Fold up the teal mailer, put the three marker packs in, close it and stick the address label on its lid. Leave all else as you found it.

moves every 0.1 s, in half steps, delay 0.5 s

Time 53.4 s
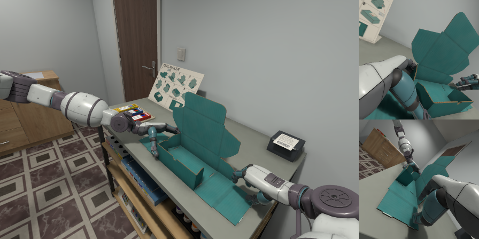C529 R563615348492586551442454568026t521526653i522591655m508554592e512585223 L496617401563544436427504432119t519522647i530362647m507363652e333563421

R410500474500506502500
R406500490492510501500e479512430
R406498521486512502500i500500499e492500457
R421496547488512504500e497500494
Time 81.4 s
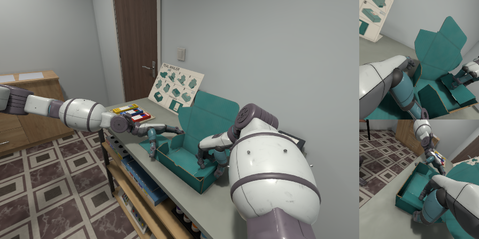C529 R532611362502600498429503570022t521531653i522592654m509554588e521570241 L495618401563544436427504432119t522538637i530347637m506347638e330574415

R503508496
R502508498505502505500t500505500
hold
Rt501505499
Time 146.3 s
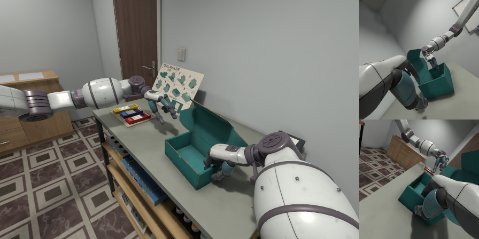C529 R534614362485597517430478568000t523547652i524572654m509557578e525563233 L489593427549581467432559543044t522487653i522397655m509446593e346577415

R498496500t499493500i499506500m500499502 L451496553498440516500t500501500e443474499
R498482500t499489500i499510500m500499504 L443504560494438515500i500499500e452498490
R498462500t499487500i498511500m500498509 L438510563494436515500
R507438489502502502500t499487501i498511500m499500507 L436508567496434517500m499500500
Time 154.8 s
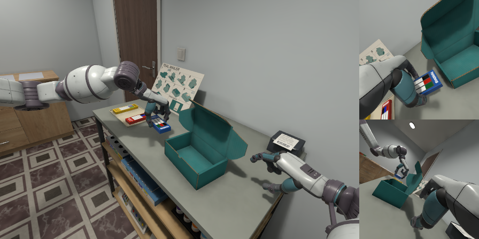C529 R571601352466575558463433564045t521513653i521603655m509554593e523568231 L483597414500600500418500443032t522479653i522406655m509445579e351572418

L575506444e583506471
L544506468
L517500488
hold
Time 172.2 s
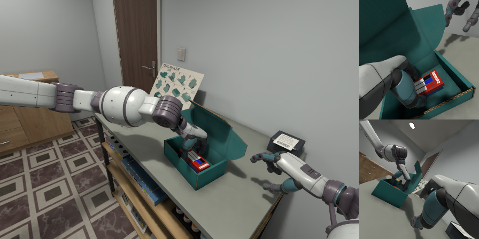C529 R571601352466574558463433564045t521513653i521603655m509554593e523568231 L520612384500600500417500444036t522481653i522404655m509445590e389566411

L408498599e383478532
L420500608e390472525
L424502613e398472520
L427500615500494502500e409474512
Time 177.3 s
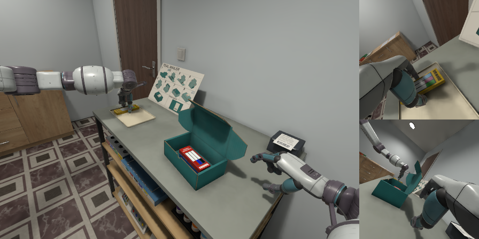C529 R571601352466574558463433564045t521513653i521603655m509554593e523568231 L419621501500600500567500426032t522478654i521406654m509445592e337557424

Lt501491498i501509498m500501496
Lt500490498i501510498
Lt500489499i501510499m500500496
Lm500500496
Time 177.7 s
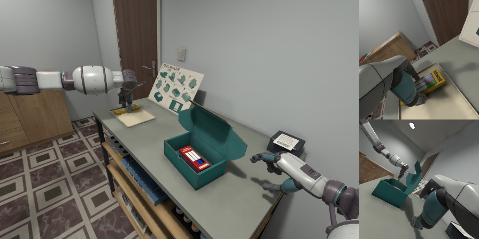C529 R571601352466574558463433564045t521513653i521603655m509554593e523568231 L419621501500600500567500426029t522476654i522408655m509445592e337557424

Lt501490499m500500496
Lm500500496
L500488500
L500462498m500500496
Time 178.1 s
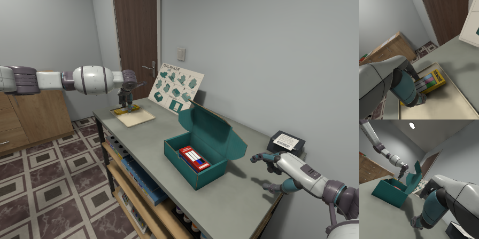C529 R571601352466574558463433564045t521513653i521603655m509554593e523568231 L419621501500600500567500426026t522475653i522410654m509446589e337557424

L505434491500508500500
L513420476500520500500
L530426452500538500500m500499498e465468507
L553444426500552500500e464474505
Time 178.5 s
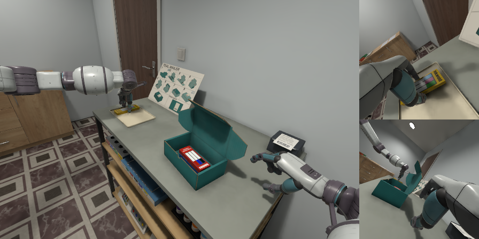C529 R571601352466574558463433564045t521513653i521603655m509554593e523568231 L419621501500600500567500426026t522474653i522410654m509446584e337556424

L571464410498560500500e474484501
L578478401498558500500e486496500
L581480398498558500500e494498501
L581488394498560500500
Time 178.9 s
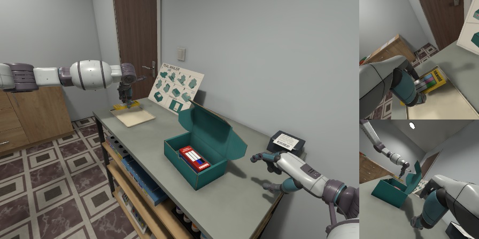C529 R571601352466574558463433564045t521513653i521603655m509554593e523568231 L421608498500600500560500420026t522474653i522409655m509446580e332551426

L579492397498562500500
L579492397500564498500e504500499
L579494397498566498500e506498501
L579494397498568498500e512500502
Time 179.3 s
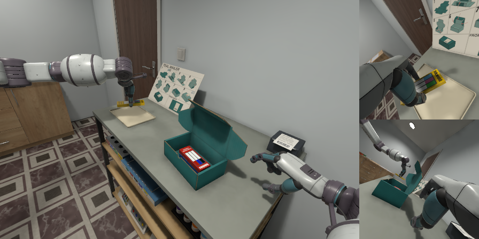C529 R571601352466574558463433564045t521513653i521603655m509554593e523568231 L435600480500600500523501403027t522474653i522409655m509445579e329549426

L579496397498566498500e520504501
L579496397498566498500e526506501
L579496395498566498500e534506499
L579500393498566498500e540510501
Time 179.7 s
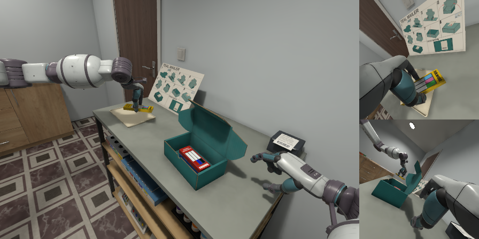C529 R571601352466574558463433564045t521513653i521603655m509554593e523568231 L451598458499600501479501402027t522474653i522409655m509445579e330550426

L577500393498550498500e554514499
L574502389498526498500e572522494
L574500387e587526488
L574500387e595528485
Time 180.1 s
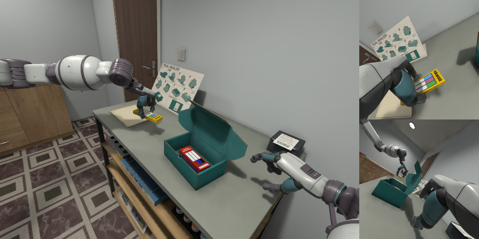C529 R571601352466574558463433564045t521513653i521603655m509554593e523568231 L467597437499600501437500423027t522474653i522409655m509445579e336551426

L577502393e604526480
L584506400e611524473
L587506414e609520469
L585508428e600516466
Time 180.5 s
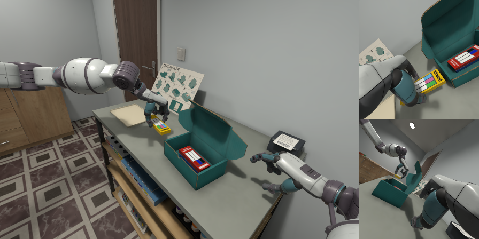C529 R571601352466574558463433564045t521513653i521603655m509554593e523568231 L482597415500600500417500444027t522474653i522409655m509445579e350554425

L562506451e571510474
L531500478
hold
L496500503
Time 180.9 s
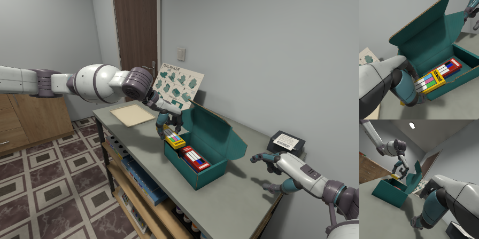C529 R571601352466574558463433564045t521513653i521603655m509554593e523568231 L499598393500600500417500444027t522474653i522409655m509445579e372559420

hold
hold
hold
hold
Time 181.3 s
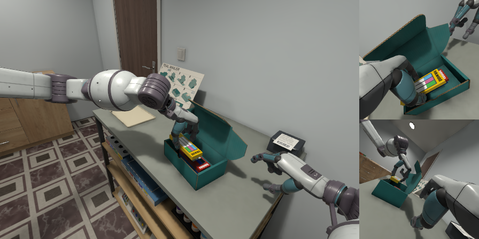C529 R572602352466574558463433564045t521513653i521603655m509554593e523568231 L509599384499600500417500444027t522474653i522409655m509445579e382560417

hold
L522506495
L545514490
L553534491
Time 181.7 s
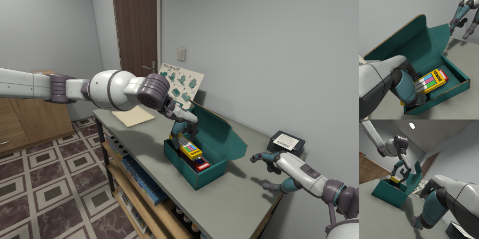C529 R571601352466574558463433564045t521513653i521603655m509554593e523568231 L509599385500600500417500444027t522474653i522409655m509445579e382561417

L544550500
L527554504
L511544507e503514492
L503532504
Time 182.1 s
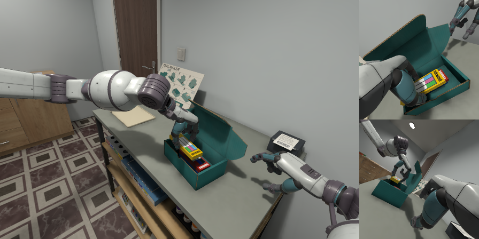C529 R571601352466575558462433564045t521513653i521603655m509554593e523568231 L512599384500600500417500444027t522474653i522409655m509445579e385561415

L500528502
hold
L500512498
hold
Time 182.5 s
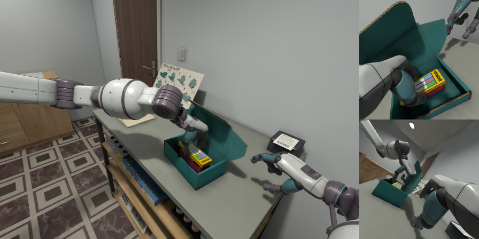C529 R572602352466574558463433564045t521513653i521603655m509554593e523568231 L520609384499600500417499444027t522474653i522409655m509445579e390565411

hold
R483498520498500498500 L500510500
R462494535496498497500 L500512500
R444496522496498497500
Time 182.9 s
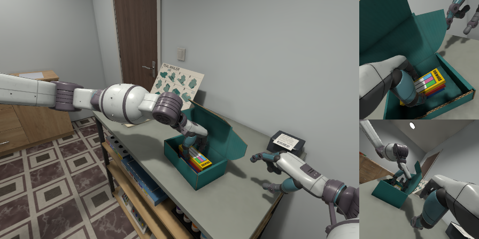C529 R571601352466574558463433564045t521513653i521603655m509554593e522568231 L520612384500600500417500444027t522474653i522409655m509445579e389566411

R443500494
R440502476e490510429
R438500476
R436496490500502502500
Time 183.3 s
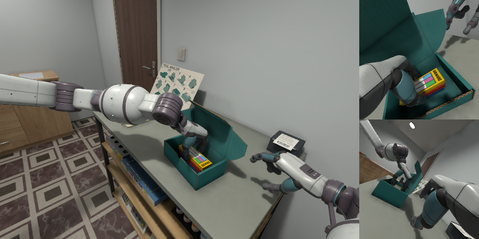C529 R569601354467575557462434565045t521513653i521603655m509554593e522568231 L520613384500600500417500444027t522474653i522410655m509445579e389567411

R436490506500506502500
R440478522500510500500i501502500
R448470531502512500500i501504500e496494470
R459464540502514500500
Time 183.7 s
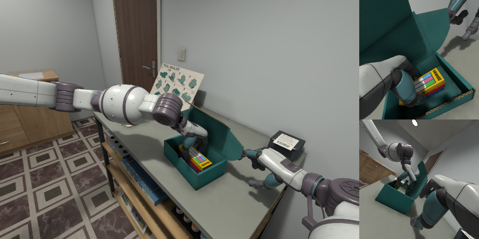C529 R557601353468577555461436566045t521513653i521603655m509554593e520570218 L520613384500600500417500444027t521474653i522410654m509445579e389567411

R470466544502516500500i500505500
R487468550502514500500i500505500
R500474546500512502500i499506500
R505486522
